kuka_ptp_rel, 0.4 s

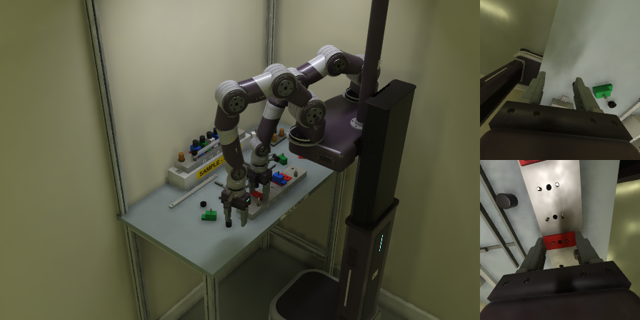R joints -63 65 33 60 1 21 -28, 255 192 50, -1 0 -100, -100 0 1, 57. L joints 60 42 45 102 0 -10 -140, 189 414 97, 0 0 -100, 98 18 0, 56. Torso joints 931. Base. Camera -790 1575 1382, 53 -64 -56, -77 -64 0

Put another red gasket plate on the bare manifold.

R: PTP_REL {A1 0.03, A2 1.41, A3 -0.20, A4 -0.99, A5 0.01, A6 -0.23, A7 -0.04}
R: GRIP(47.6)
